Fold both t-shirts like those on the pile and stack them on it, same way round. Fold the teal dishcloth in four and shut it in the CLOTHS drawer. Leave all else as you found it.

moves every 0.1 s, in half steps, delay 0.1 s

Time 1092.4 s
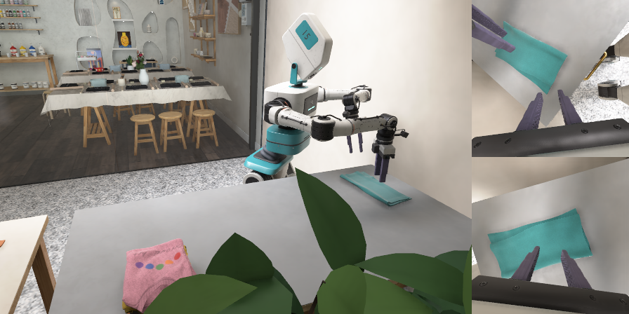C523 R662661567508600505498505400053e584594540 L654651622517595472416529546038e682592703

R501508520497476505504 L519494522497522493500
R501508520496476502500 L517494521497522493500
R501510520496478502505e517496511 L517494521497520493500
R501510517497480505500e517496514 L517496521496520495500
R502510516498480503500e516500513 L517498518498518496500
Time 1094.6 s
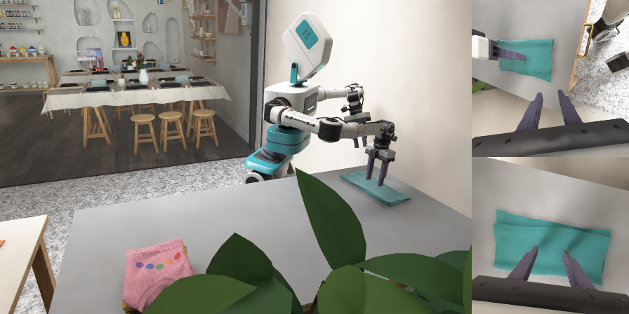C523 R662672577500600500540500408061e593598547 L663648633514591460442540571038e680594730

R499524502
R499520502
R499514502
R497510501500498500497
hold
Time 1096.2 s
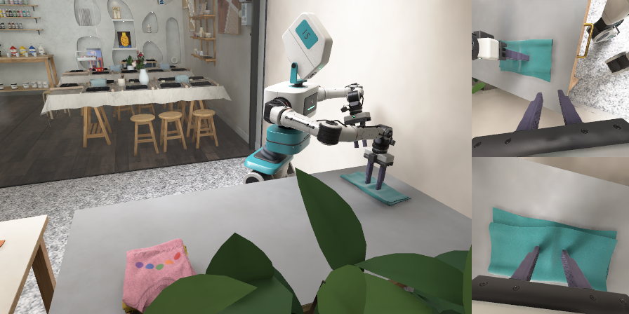C523 R662677577501600500541500409048e593601546 L663648633514591460442540571038e680594730

hold
hold
R497508501500500500493
hold
hold
hold
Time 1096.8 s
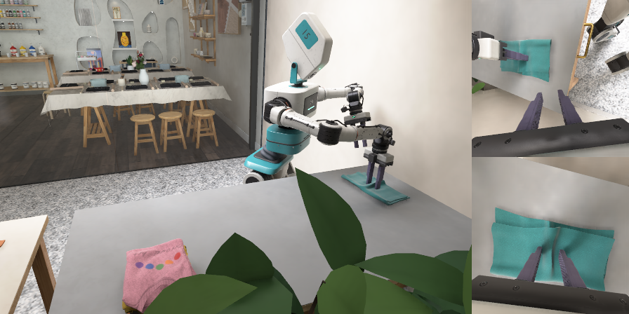C523 R662677577501600500541499409042e593601546 L663648633514591460442540571038e680594730

R498508499501500503494
hold
hold
hold
R498508499500500500493
hold
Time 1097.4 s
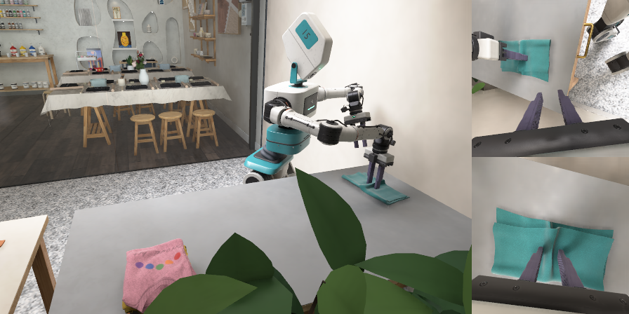C523 R662677577500600500541500409036e593601547 L663648633514591460442540571038e680594730

hold
hold
R497508501502500501494
hold
hold
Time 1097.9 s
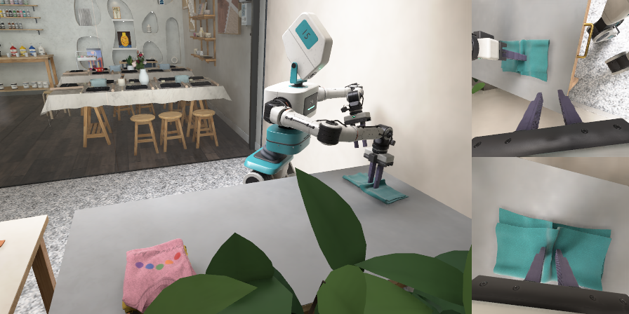C523 R662677577500600500541500409025e593601547 L663648633514591460442540571038e680594730

R497508501499500502500
R498508499499500502493
hold
hold
hold
R498508499500500500492
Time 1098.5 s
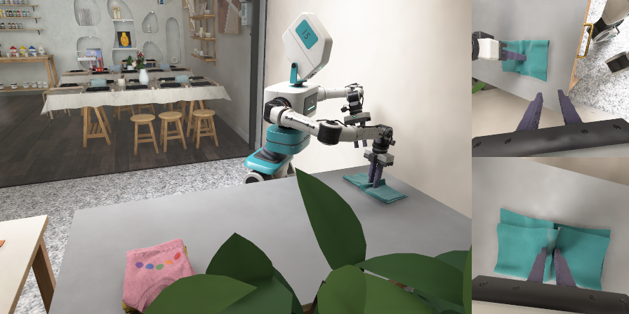C523 R662677577500600500541500409019e593601547 L663648633514591460442540571038e680594730

hold
R498508499
hold
R498508499499500502493
hold
hold
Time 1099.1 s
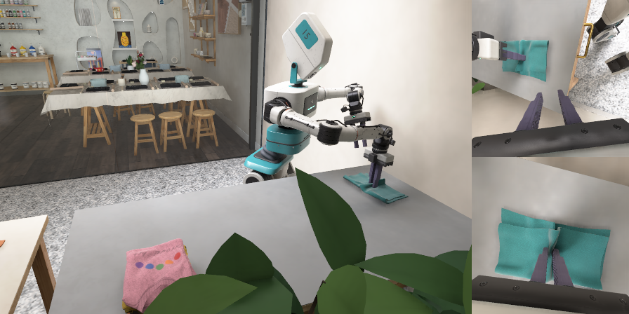C523 R662677578500600500541500409013e593601547 L663648633514591460442540571038e680594730

R498508499502500501500
R498508499502500501494
hold
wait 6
R498500499
R498492499
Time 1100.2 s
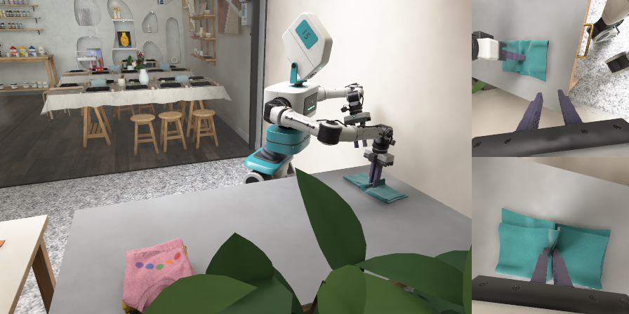C523 R662676578500600500541500409012e593601547 L663648633514591460442540571038e680594730

R498486499e501484498
R500480500e498482499
R500476500
R500474500
R500476500
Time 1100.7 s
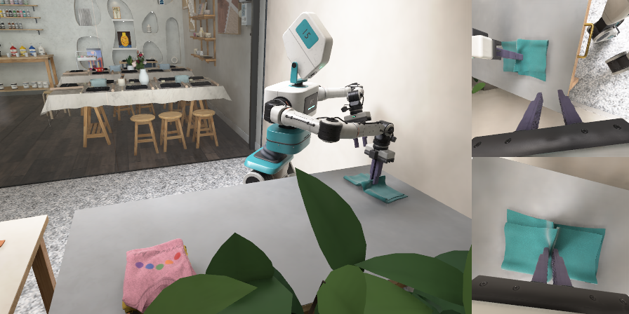C523 R661672577500600500541500409010e593598546 L663648633514591460442540571038e680593730

R500472500
R500470500
R500470500
R500470500
R500468500500502500500
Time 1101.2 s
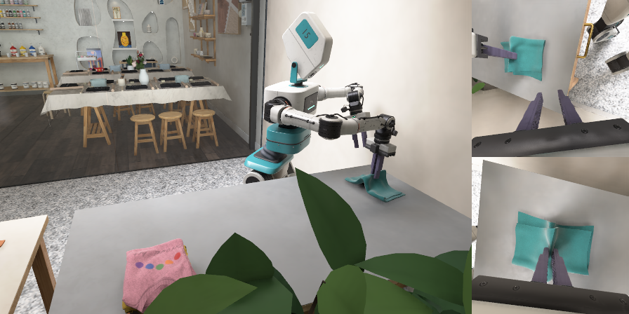C523 R661664577500600500541500409010e593594546 L663648633514591460442540571038e680593730

R500466500500504500500
R498464499500506500500
R497464501500508500500
R497462501500508500500
R497460498500508500500
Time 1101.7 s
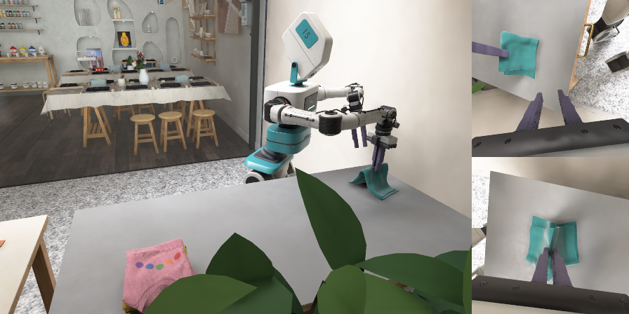C523 R661655577500600500537500407010e593590546 L663648633514591460442540571038e680593730

R494462498499508502500e496472502
R494464498499508502500e494474501
R496464499502510501500
R494468498502516501500
R489474498500522500500
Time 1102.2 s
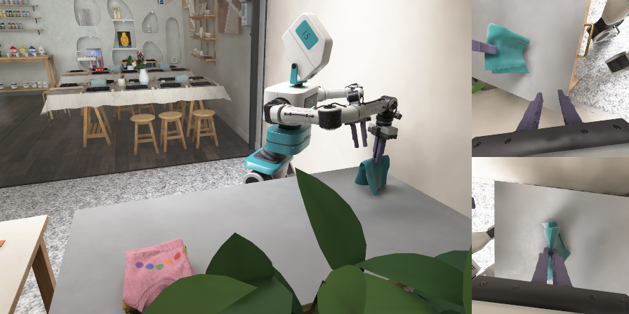C523 R660644577500600500529500404010e592584546 L663648633514591460442540571038e680594730

R487476498500528500500
R483476496500532500500
R481476497500534500500
R478478497500534500500
R476480496501534503500
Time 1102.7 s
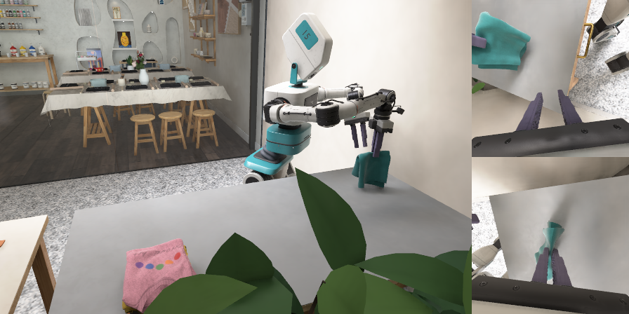C523 R655636576501600500499500400010e587580544 L663648633514591460442540571038e680594730

R474480495501532503500
R473482497500532500495
R472484496500534500500e474484488
R473486494502534501500
R476488496502532501500
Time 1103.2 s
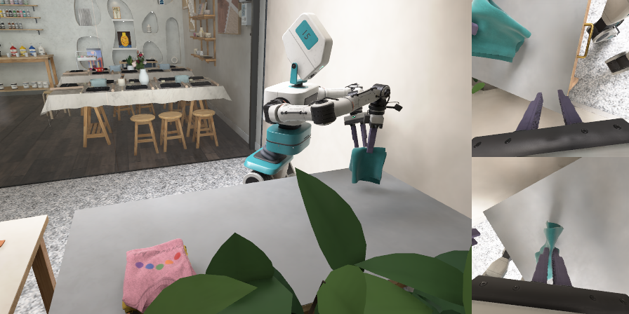C523 R648631575500600500467500406009e581577540 L663648633514591460442540571038e680594730

R478490497500532500500
R478490497499532502500
R476490496499530502500
R479492496500530500500
R481494497502530501500
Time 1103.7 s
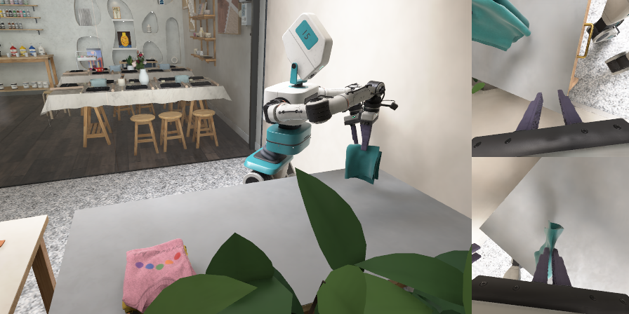C523 R641628574500600500441500419009e576576538 L663648633514591460442540571038e680594730

R481494497502530501500
R481494497500528500500
R481494497500526500500
R481494497500526500500
R483496496500526500500
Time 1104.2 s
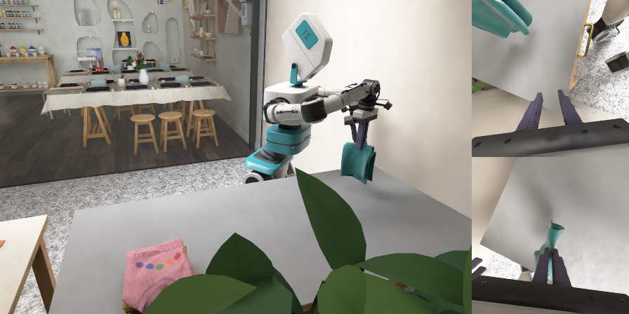C523 R636627573500600500423500436009e573575537 L663648633514591460442540571038e680594730

R483496496500524500500
R483498496500524500500e483490496
R485498497500522500500
R487498498502520501500
R485500497501520503500
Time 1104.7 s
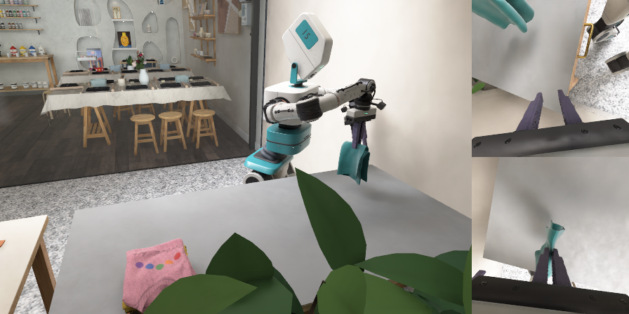C523 R631626572501600500410500457009e567574535 L663648633514591460442540571038e680594730

R488498497499518502500
R494498498500510500500
R497500501
hold
hold
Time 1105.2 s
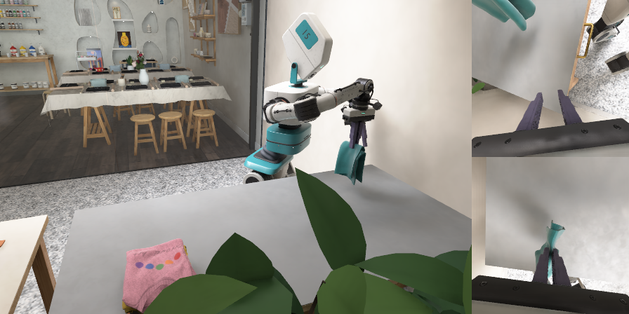C523 R629626572500600500406500466008e566574534 L663648633514591460442540571038e680594730

hold
hold
hold
B498500500
B491500500
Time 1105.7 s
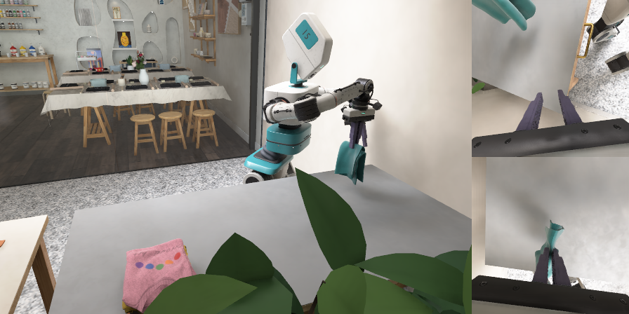C523 R629626572500600500406500466008e566574534 L663648633514591460442540571038e680594730

B480500500
R497498501498502499500 B468500500
B458500500
B450500500
B443500500
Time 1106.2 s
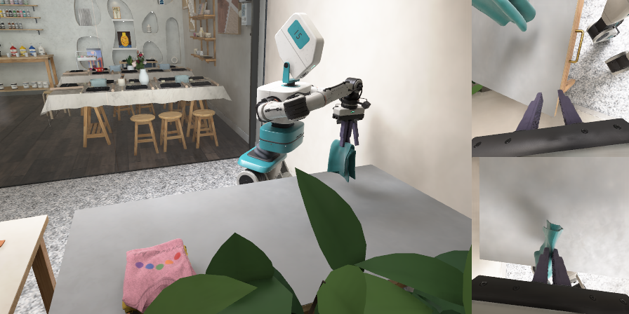C523 R618626579500600500406500467008e554574541 L652648640514591460442540571038e668594737

B439500500
B437500500
B436500500
B437500500
B441500501
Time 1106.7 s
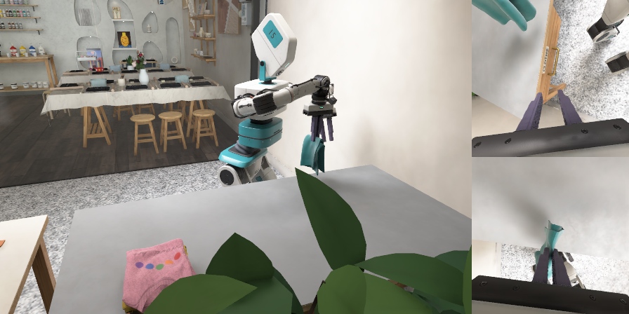C523 R588626596500600500406500467008e525574559 L622648657514591460442540571038e639594754

B447500501
B454500500
B463500500
B473500500
B484500500
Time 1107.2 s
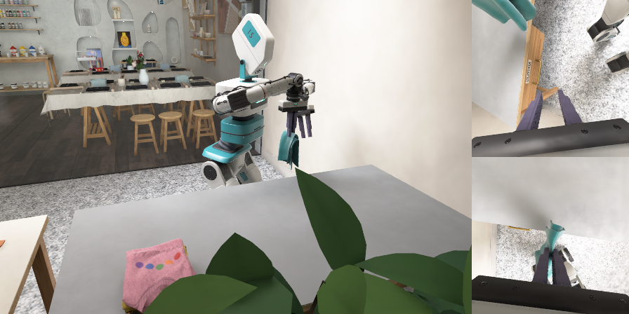C523 R563626611500600500406500466008e499574575 L597648673515591460442541571038e612594770

hold
hold
hold
hold
hold
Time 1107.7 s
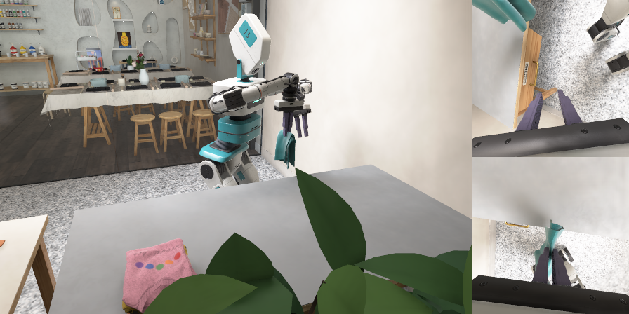C523 R561626612500600500406500467008e498574575 L595648674514591460442540571038e611594771

hold
hold
hold
hold
hold
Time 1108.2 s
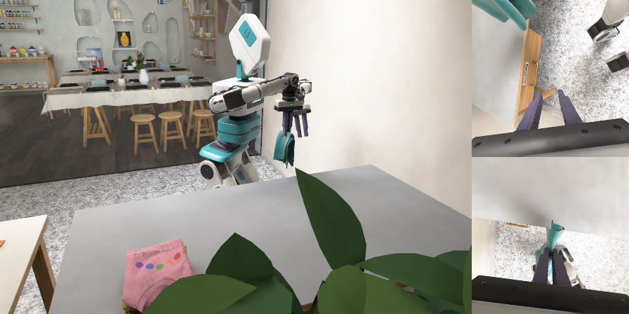C523 R561626613500600500406500467008e498574575 L595648674514591460442540571038e611594771

hold
hold
hold
hold
hold
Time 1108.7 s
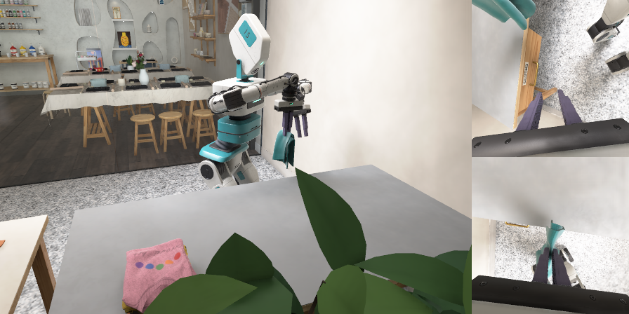C523 R561626613500600500406500467008e498574575 L595648674514591460442540571038e611594771

hold
hold
hold
hold
hold
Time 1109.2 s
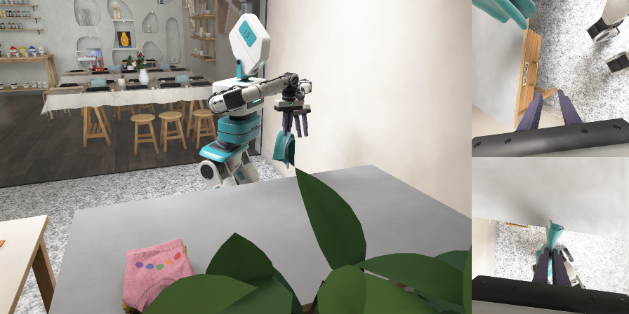C523 R561626613500600500406500467008e498574575 L595648674514591460442540571038e611594771

hold
hold
hold
hold
hold
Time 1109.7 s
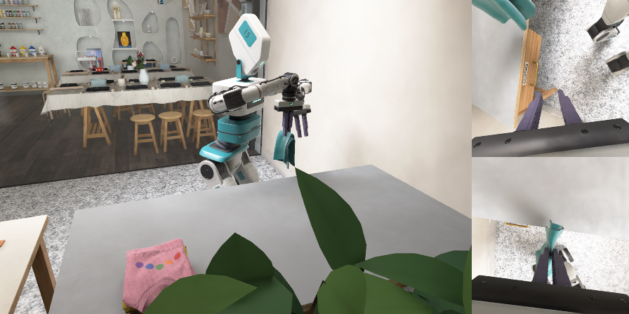C523 R561626613500600500406500467008e498574575 L595648674514591460442540571038e611594771

hold
hold
hold
hold
hold
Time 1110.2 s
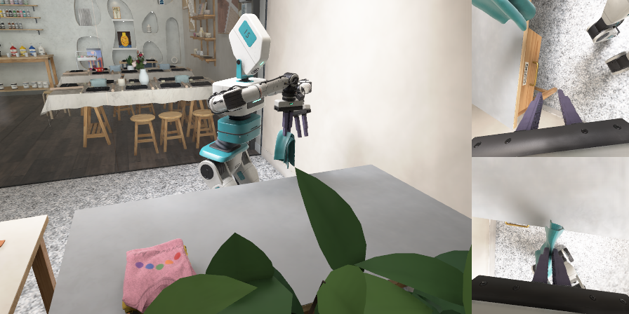C523 R561626613500600500406500467008e498574575 L595648674514591460442540571038e611594771

hold
hold
hold
hold
hold
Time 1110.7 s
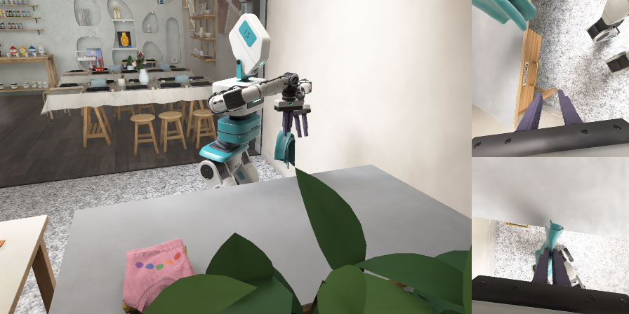C523 R561626613500600500406500467008e498574575 L595648674514591460442540571038e611594771

hold
hold
hold
hold
hold
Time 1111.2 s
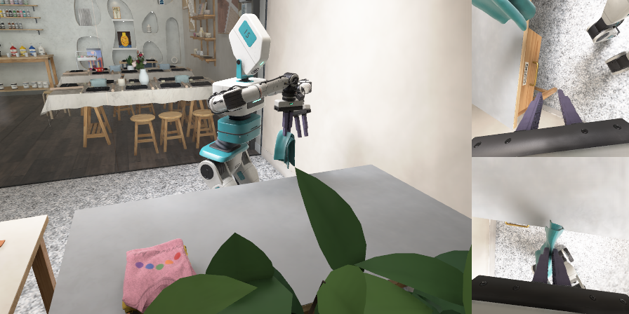C523 R561626613500600500406500467008e498574575 L595648674514591460442540571038e611594771

hold
hold
hold
hold
hold
hold
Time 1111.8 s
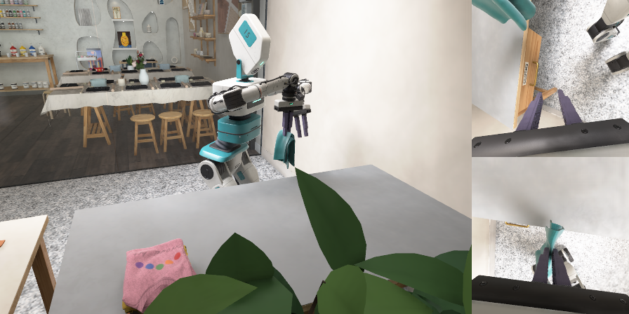C523 R561626613500600500406500467008e498574575 L595648674514591460442540571038e611594771

hold
L502508497498502499500
L502518494495502497500
L503524492493502496500
L505524489494504494500
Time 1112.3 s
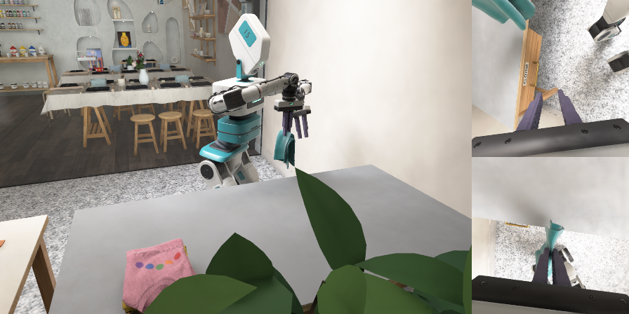C523 R561626613500600500406500467008e497574575 L595650673515590459443542570038e611595771

L506528487493506493500
L505532484490506493500
L505536484490506493500
L507536483491506492500
L509538479489506491500
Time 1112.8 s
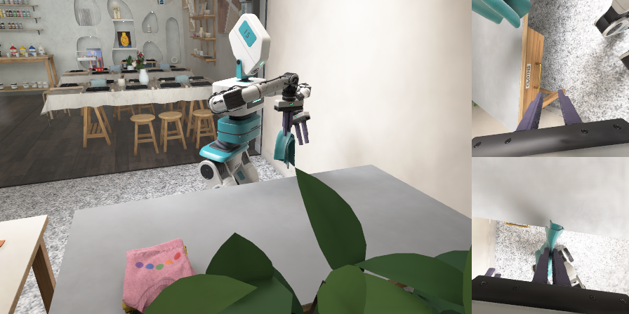C523 R561626613500600500406500467008e497574575 L596659669518585451449551570038e610601773

L509540475488506490500
L509542475487506491500
L509542475487506491500
L510544473488506490500
L510542471488508490500
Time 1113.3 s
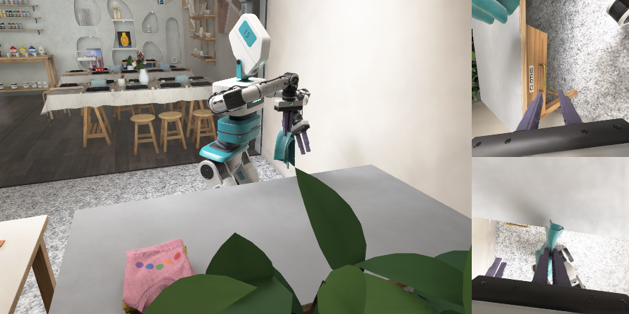C523 R561626613500600500406500467009e497574575 L599671662523577440459563566038e609613773

L511542469486508488500
L511542469486508488500
L511542469488506492500
L512542467490504493497
L513540466493502493500
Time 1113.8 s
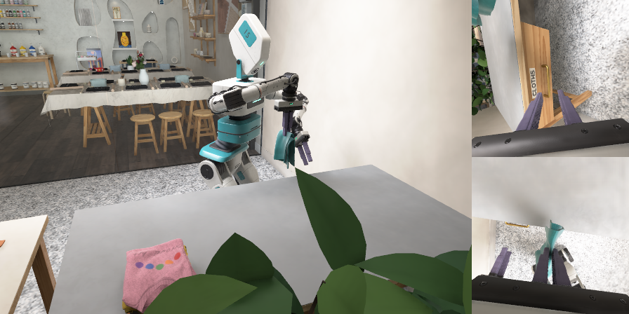C523 R561626613500600500406500467009e497574575 L602682654525568431470573561038e606621771

L513538466493502493500e494530477
L512536467492502495500e492528476
L512536467492502495500
L512532467494502494500
L510530466494502494500
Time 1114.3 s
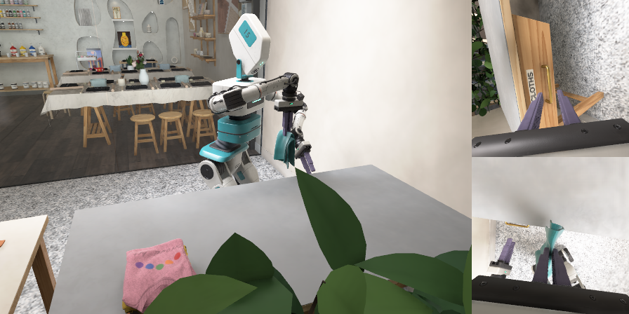C523 R561626613500600500406500467008e498574575 L606693644527561425476579556035e604630765

L511526469493502496500
L510524473493502496500
L509522475
L509518475495500497500
L507516478495500497500
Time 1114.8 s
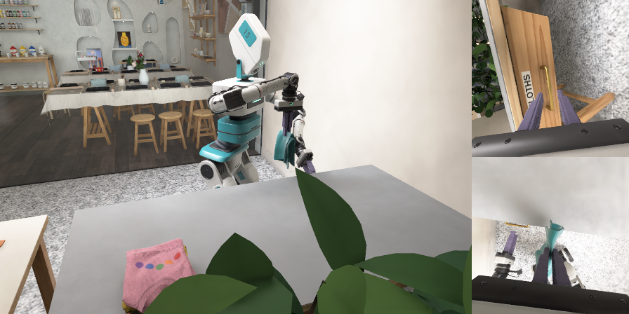C523 R561626613500600500406500467008e498574575 L609701635528555421480583552035e600639757

L505514484
L504506491498502499500
hold
hold
hold
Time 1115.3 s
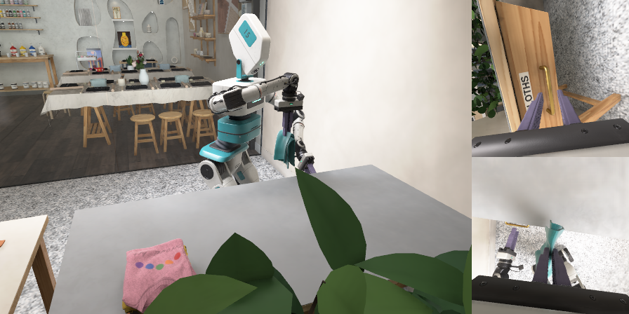C523 R561626613500600500406500467008e498574575 L610703632528553420482585550035e599640756

hold
hold
L501500498
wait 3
L502502497
L503504492
L505506489
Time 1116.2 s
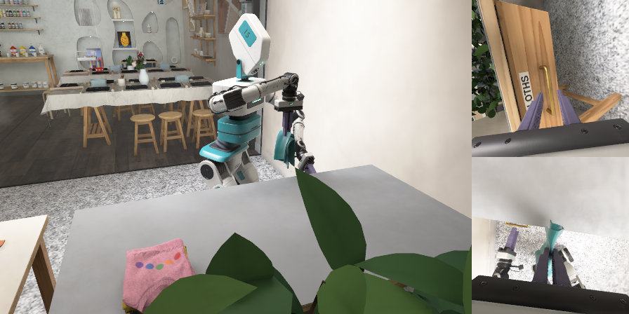C523 R561626613500600500406500467008e497574575 L610704631528553420482585550035e599640755

L505510484
L506512480
L508512481
L506512480
L508512481
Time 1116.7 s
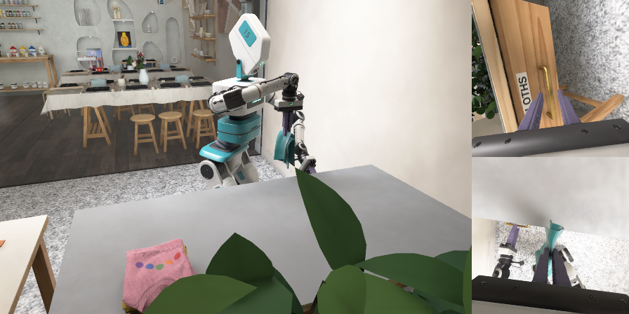C523 R561626613500600500406500467008e498574575 L612706627528553420482585550035e598642750

L506512480
L507510483
L504506486
L505506492
L501504496
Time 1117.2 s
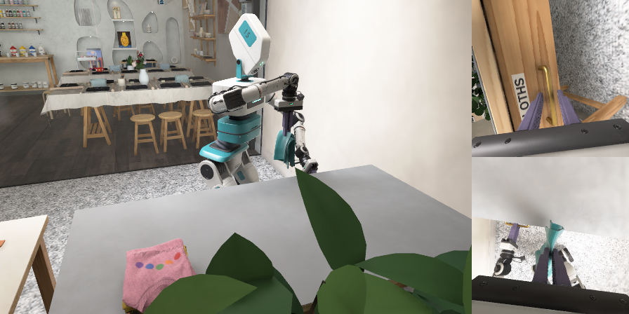C523 R561626613500600500406500467008e498574575 L614709622528553420482585550035e597643745

hold
hold
L500500500500498500465
hold
hold
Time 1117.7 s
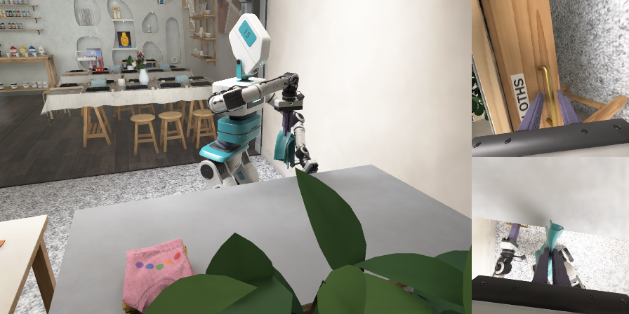C523 R561626613500600500406500466008e498574575 L614710621528553420482585550032e596644744

hold
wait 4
L501496503
L498496506
L497496512
L496496514
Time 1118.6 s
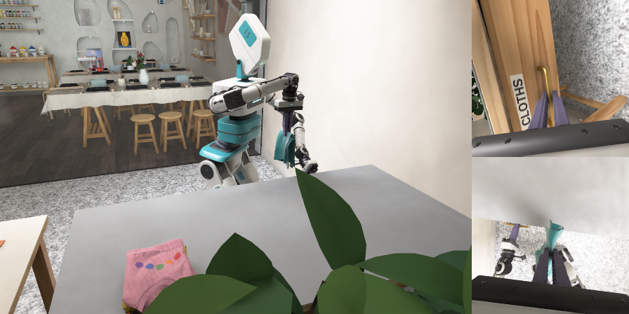C523 R561626612500600500406500467008e497574575 L614710622529553420482585550012e596644744

hold
hold
hold
L498496511
L495496518
L493496522
